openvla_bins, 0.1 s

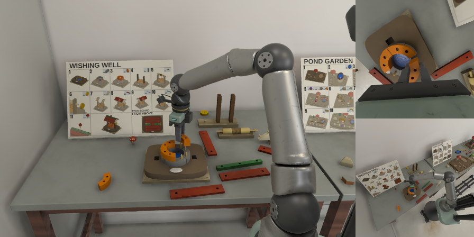R 10 72 1117, -1 87 49, 40 -45 80, 25. Camera 1611, -1 -88 -48

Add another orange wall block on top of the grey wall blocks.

128 130 129 126 126 126 29
